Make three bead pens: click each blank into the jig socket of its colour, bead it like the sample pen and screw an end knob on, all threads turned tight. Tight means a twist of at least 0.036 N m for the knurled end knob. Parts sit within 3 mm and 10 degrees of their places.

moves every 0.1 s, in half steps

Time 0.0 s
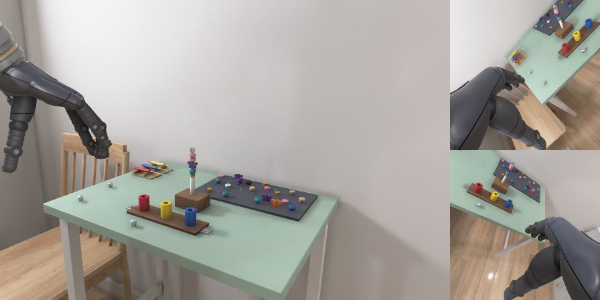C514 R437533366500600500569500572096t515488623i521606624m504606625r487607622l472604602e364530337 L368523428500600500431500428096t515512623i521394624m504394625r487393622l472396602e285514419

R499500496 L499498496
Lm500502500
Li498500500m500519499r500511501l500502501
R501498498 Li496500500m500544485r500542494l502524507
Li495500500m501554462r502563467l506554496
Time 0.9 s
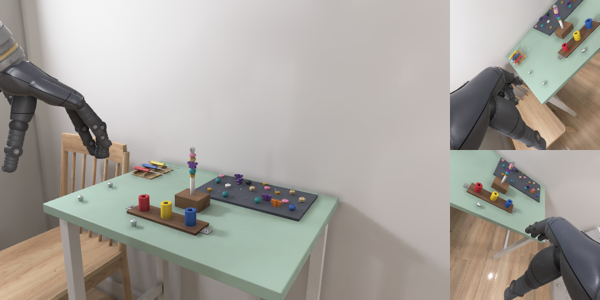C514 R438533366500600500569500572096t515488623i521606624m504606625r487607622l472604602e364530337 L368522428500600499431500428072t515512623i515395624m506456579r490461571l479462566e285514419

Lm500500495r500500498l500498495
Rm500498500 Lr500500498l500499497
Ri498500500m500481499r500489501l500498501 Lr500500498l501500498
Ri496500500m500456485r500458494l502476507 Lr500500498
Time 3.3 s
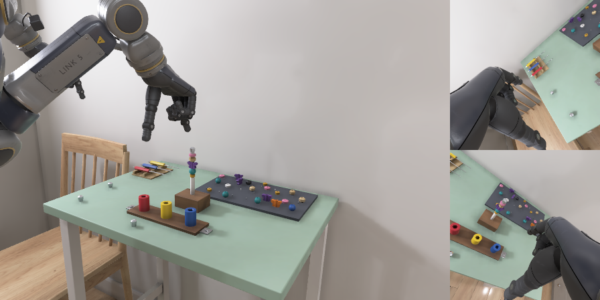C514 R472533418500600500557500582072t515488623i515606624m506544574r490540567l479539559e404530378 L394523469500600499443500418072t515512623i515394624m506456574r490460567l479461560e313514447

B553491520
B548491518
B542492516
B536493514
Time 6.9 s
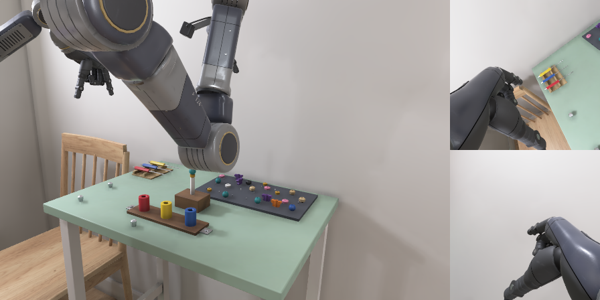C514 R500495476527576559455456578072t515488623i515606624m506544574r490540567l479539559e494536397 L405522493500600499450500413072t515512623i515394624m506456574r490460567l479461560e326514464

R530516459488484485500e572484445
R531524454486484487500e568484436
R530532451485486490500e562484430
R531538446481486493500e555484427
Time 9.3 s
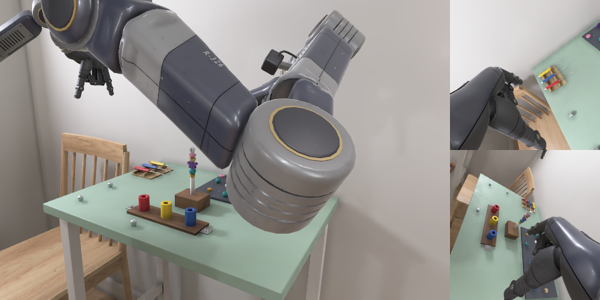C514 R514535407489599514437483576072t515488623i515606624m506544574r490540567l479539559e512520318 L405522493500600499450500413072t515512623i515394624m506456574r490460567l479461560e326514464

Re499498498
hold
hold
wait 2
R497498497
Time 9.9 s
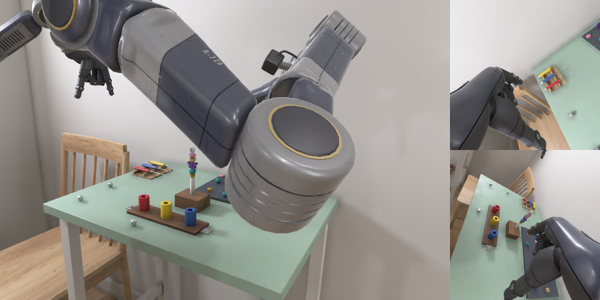C514 R514536407489599513437483576072t515488623i515606624m506544574r490540567l479539559e511520318 L405522493500600499450500413072t515512623i515394624m506456574r490460567l479461560e326514464

hold
R497498497
hold
hold
L500504500501500502500t500499500i500501500
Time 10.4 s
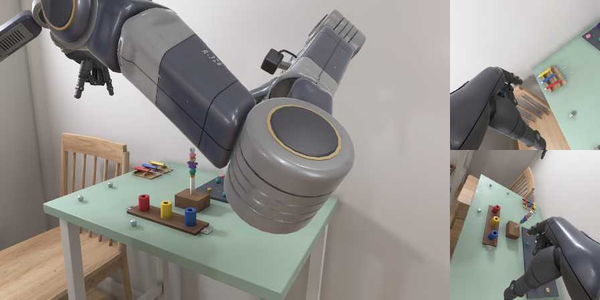C514 R514535406489599513437483576072t515488623i515606624m506544574r490540567l479539559e511520318 L405523493500600500450500413072t515512623i515395624m506456574r490460567l479461560e326514464

L514524513504500507500t500491502i500509502
L528546528510500516500t500487501i500512501
L542568541514500523500t500486501i500515501
L550580547515500527500t500489500i500512500
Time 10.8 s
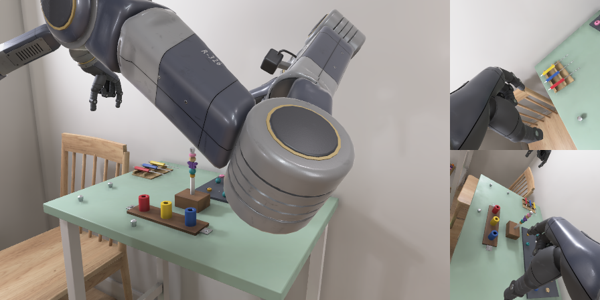C514 R513535406489599513437483576072t515488623i515606624m506544574r490540567l479539559e511520318 L412534500487599507450499413049t515497625i515410625m506456574r490460567l479461560e332514467

L553586550518500528500t500489500i500512500e559496536
L553588550518500528500t500488500i500512500e565496534
L551588551518500528500t500489500i500512500e574500530
L551588551518500528500t500490500i500512500e581506524
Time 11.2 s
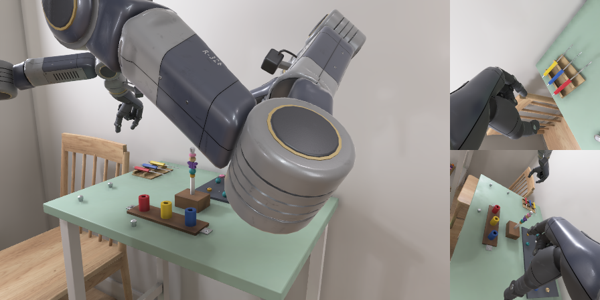C514 R514535407489599513437483576072t515488623i515606624m506544574r490540567l479539559e511520317 L421551510468593517450499413030t515485625i515424626m506456574r490460567l479461560e346514475

L551588551520500528500t500491500i500511500e588506520
L551588551520500528500t500491500i500505500
L551588551518502528500t500498499i500504499
L550586549517502526500t501486496i502517495m500500498r500500498l500499498
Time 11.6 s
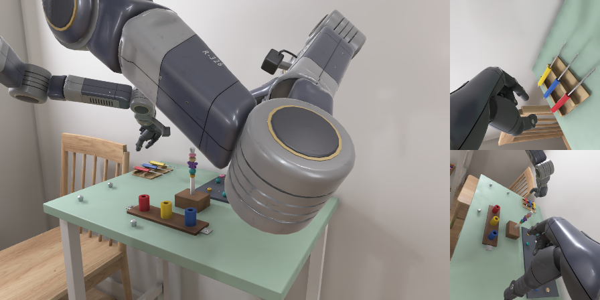C514 R514536406489599513437483576072t515488623i515606624m506544574r490540567l479539559e511520317 L433572524446579530450499413015t515475624i516435625m506456574r490460566l479461560e367516477

L542572542516500523500t500498500i500502500m499500500r500500499l500499500
L531556531513500517500t501487497i501509497m500500499r500500498l500500499
L515530517t499503501i498492502m500500501r500500501l500500501
L503510505502502501500t499503501
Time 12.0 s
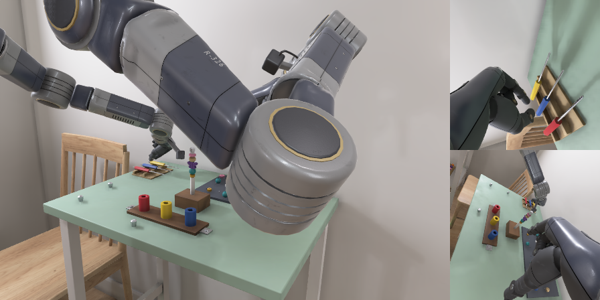C514 R514536406489599513437483576072t515488623i515606624m506544574r490540567l479539559e511520317 L439582530438570535451500413005t516468623i516439624m506456574r490460566l479461559e383518474

hold
Li500497501
hold
hold
L498516499
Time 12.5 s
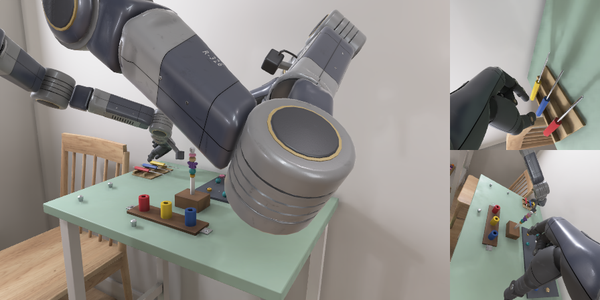C514 R514536406489599513437483576072t515488623i515606624m506544574r490540567l479539559e511520317 L439582530438570536450500413011t515472624i515435626m506456574r490460566l479461559e384518474

L497532497e511508493
L497536497e514508492
L498528499
L498516499
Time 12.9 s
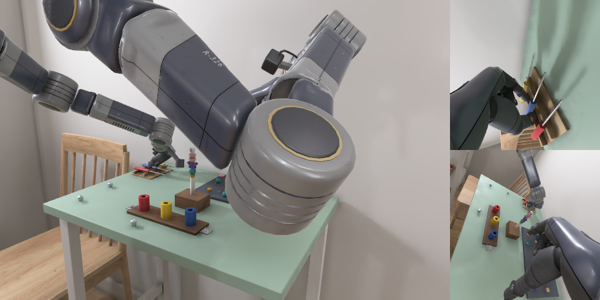C514 R514535406489599513437483576072t515488623i515606624m506544574r490540567l479539559e511520317 L438589530438570535450500413011t515472624i515435626m506456574r490460566l479461559e386520472

hold
hold
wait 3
L496498499
hold
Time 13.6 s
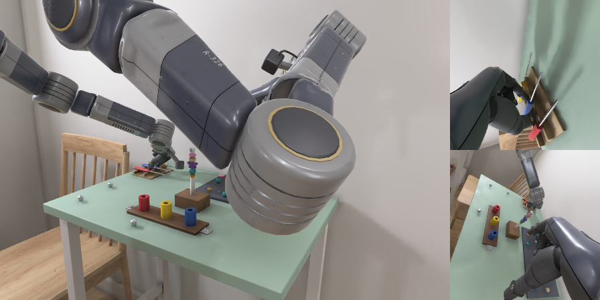C514 R514536406489599513437483576072t515488623i515606624m506544574r490540567l479539559e511520317 L438589530438570535450500413011t515472624i515435626m506456574r490460566l479461559e386521472

hold
L498498499
hold
Lt500496500i500505500
Lt500495500i500506500
Lt500495500i500506500
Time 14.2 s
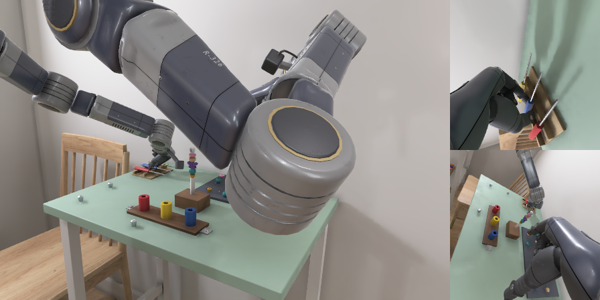C514 R514536406489599513437483576072t515488623i515606624m506544574r490540567l479539559e511520317 L438589529438570535450500413006t515469624i515438626m506456574r490460566l479461559e385521472

Lt500496500i501506500
Lt500496500i501506500
Lt500501500i500502499
Lt501496498i501506497r500500499
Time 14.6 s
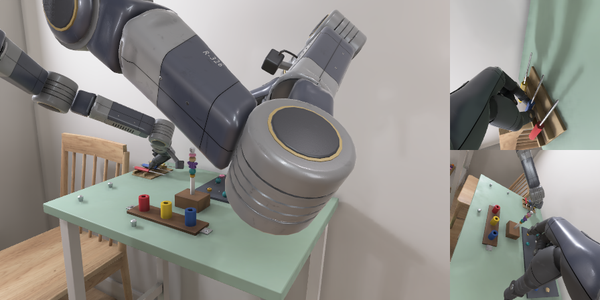C514 R514536406489599513437483576072t515488623i515606624m506544574r490540567l479539559e511520317 L438589529438570536450500413003t515467625i516442626m506456574r490460566l479461559e386521472

Lt501490497i501510496m500500497r500500497l500500498
L498496499t501486496i502512496l501500497
L498476499m500500497r500500497
L499454496499500498500i502512496m500500497r500500497l501499498
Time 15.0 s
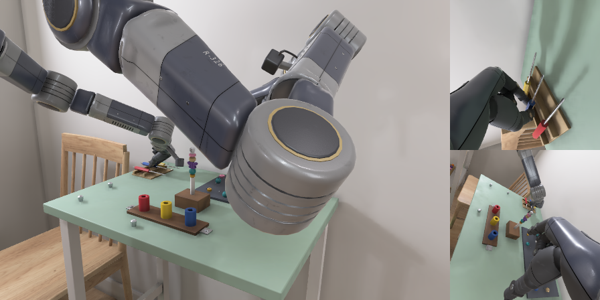C514 R514536406489599513437483576072t515488623i515606624m506544574r490540567l479539559e511520317 L438586529439570535450500413000t515465624i516444625m506456571r490460563l479460557e385520473

L501436487495500491500t501490497i502510497m500500497r500500497l501500498
L506424476491500484500t501494498i501506498m500500497r500500497l500500498
L510406460486500477500t501495498m500500497r500500497l500500498e460470521
L516392450482500470500t501493498i501507498m500500497r500499498l500500498e460466521
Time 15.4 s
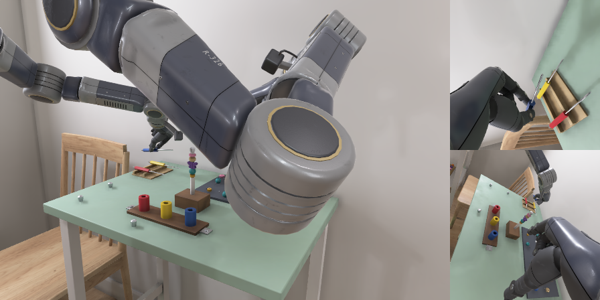C514 R514535406489599513437483576072t515488623i515606624m506544574r490540567l479539559e511520317 L441568523450581530450500414001t515466624i516444625m506456567r490460559l479460554e377515477

L518386443481500466500t500491497i501508497m500500497r500499498l500499498e463472516
L519386441479500466500t501490497i502509497m500500497l500499498e472478512
L522392434479500466500t501489497i502511496m500499498r500499498e483484507
L527404422478498464500t501487496i502512496m500499498l500499499e495492503
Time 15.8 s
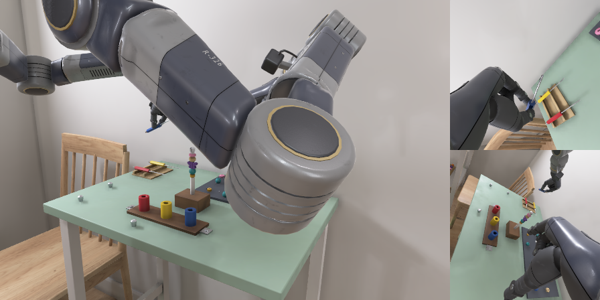C514 R514535406489599513437483576072t515488623i515606624m506544574r490540567l479539559e511520317 L447545509473595517449501414001t515465624i517444625m506455564r490459557l478459552e369510480

L531424409476498463500r499499499e501506498
L537442399475500461500r499499499e511518493
L541466390478500463500t502488496r500499499e517530487
L544486385478500464500e522542480
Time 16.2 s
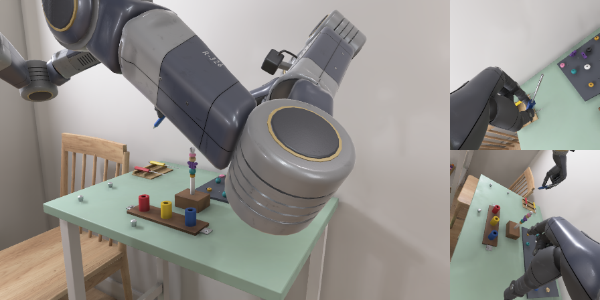C514 R514535406489599513437483576072t515488623i515606624m506544574r490540567l479539559e511520317 L456535486501600500450501413000t515465624i516444626m506455563r490458556l478458551e371514478

L544498385478500464500e522548473
L542508385478500464500t501490497i501511496r500499500e518552468
L540524388478500464500t501494499i501507498e512564460
L539540392478500464500t501495499i501505498m500500501r499500501e499574449
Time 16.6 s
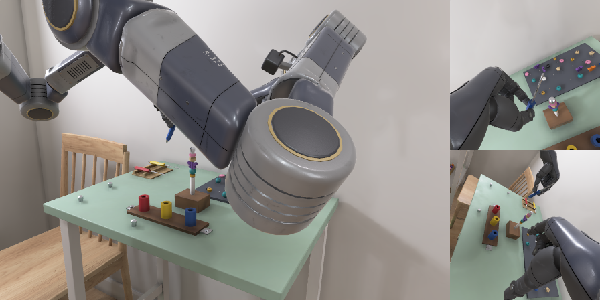C514 R514536406489599513437483576072t515488623i515606624m506544574r490540567l479539559e511520317 L467538460527595484450500413001t515466624i516444626m506455563r490457556l478458551e375526471

L537560399479500462500m500501502l501501501e480582433
L533574408479500462500r500501502
L527586416480500464500t501493498i501507498
L525590423481500468500t501491497i501508497r500499500e442574391
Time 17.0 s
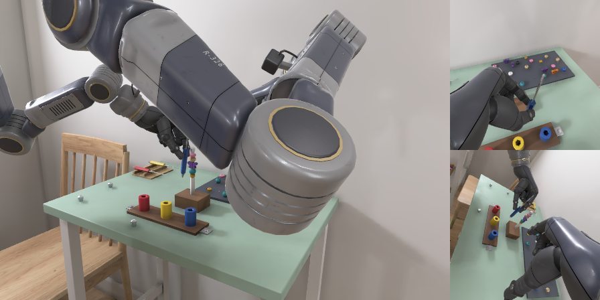C514 R514535406489599513437483576072t515488623i515606624m506544574r490540567l479539559e511520318 L475555440551581471450500413001t515465624i516444626m506456565r490458558l479459552e368544453

L520580437484500471500t501490497i501509497m500499499r500499499l500499499e450552406
L515560455488500478500t502489497i502511497r500499498e462532427
L508534475495500489500t502488496i502512496
L500512492499500496500t501490497i502511496m500500499
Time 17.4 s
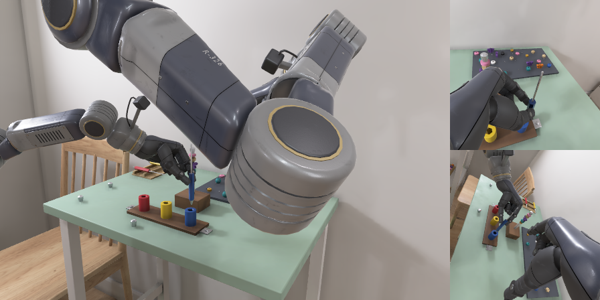C514 R514535406489599513437483576072t515488623i515606624m506544574r490540567l479539559e511520318 L479565431561571465450500413000t516464624i516444626m506455564r490457556l478458551e360552437

Lt501494498i501507497
Lt501495498i501505498m500501500r500500501
Lm500501502r500501501l500501501
Lr500501502
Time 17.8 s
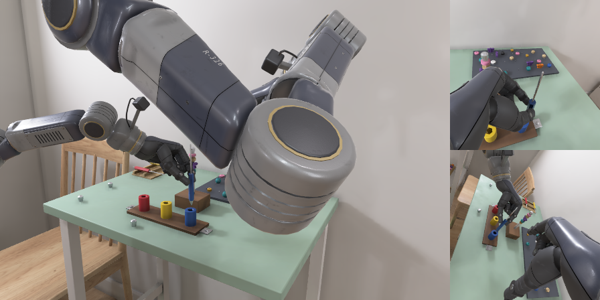C514 R514536406489599513437483576072t515488623i515606624m506544574r490540567l479539559e511520318 L479565432561571465450500413000t516465624i516444625m506456564r490458557l478459552e359552437

L499504502500502500500l501501501
L495514505499504502500
L494522508
L495520503501500502500
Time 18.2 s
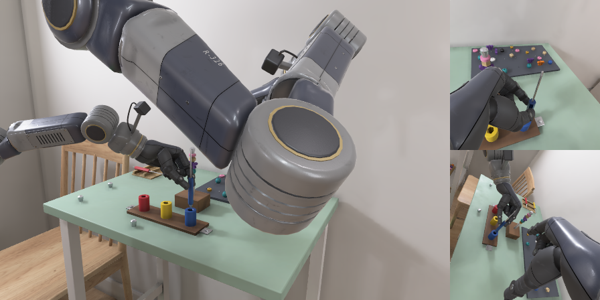C514 R514536406489599513437483576072t515488623i515606624m506544574r490540567l479539559e511520318 L479568433559572464449499414000t516465624i516444625m506456565r490458558l479460553e358551439

L498518501
L498518499
L498518499
L498518501
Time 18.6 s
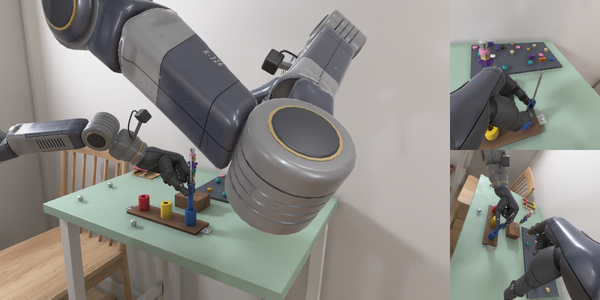C514 R514536406489599513437483576072t515488623i515606624m506544574r490540567l479539559e511520318 L479572433559572464449499414000t516465624i516444625m506456565r490458558l479460553e358552437

L498522499
L496526499
L496520499
L498508501
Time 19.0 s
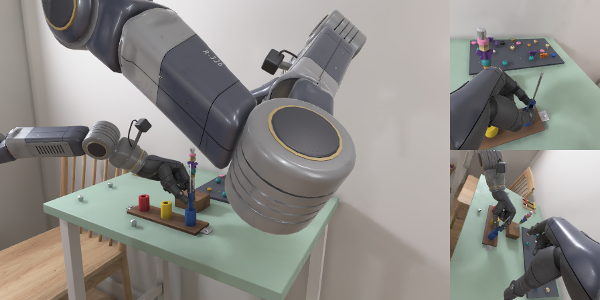C514 R514536406489599513437483576072t515488623i515606624m506544574r490540567l479539559e511520318 L479577433559572464449499414000t516465624i516444625m506456565r490458558l479460553e357552436

L498502501
hold
hold
hold
Lt500496499i500504499m500500501l500500501
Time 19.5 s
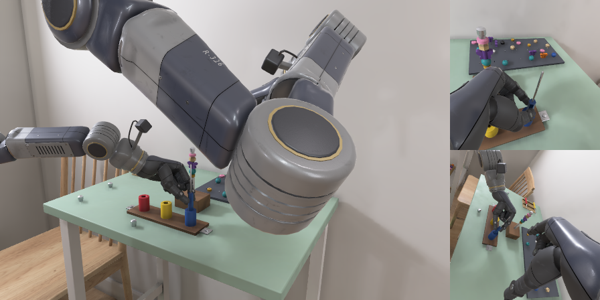C514 R514536406489599513437483576072t515488623i515606624m506544574r490540567l479539559e511520318 L479577433559572464449499414000t516465624i516444625m506456565r490458558l479460553e357552436

Lt500499500i500501500m500500501l500500501
Lt500501500i500499500m500500499l500500499
Lt500502500i500498500m500500499l500500499
L498498499t500503500i500497500
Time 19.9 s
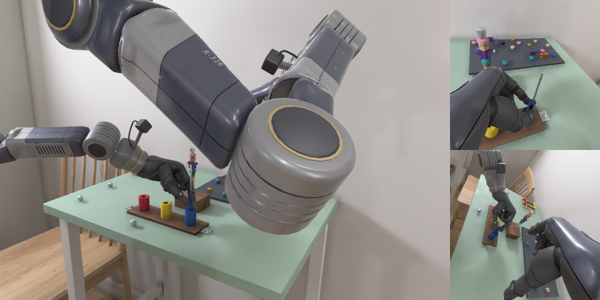C514 R514536406489599513437483576072t515488623i515606624m506544574r490540567l479539559e511520318 L479577433559572464449499414003t516467624i516442626m507456565r490458558l478460552e357552436

hold
Lt500501500i499496500m500501503r500500502l501501502
Lm500502504r500501505l501502503
L498498499500498500500m500500507l500501505
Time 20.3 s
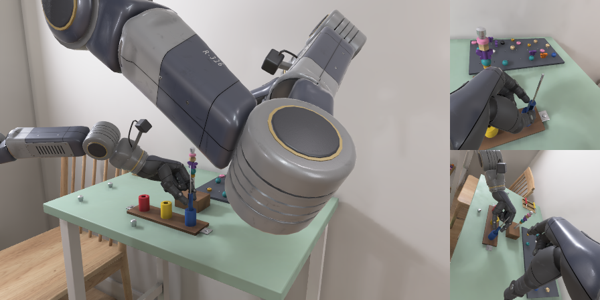C514 R514536406489599513437483576072t515488623i515606624m506544574r490540567l479539559e511520318 L479577433559572464449499414006t516469624i516438626m507457568r490459562l479461555e357552436

L500498494503484505500r500501504
L506496490506470513500r500501503l500500503e542530416
L503498487504466515500m500500502r500500502e548522431
L495504491504468515500t499500501r500500501l500500502e543506482
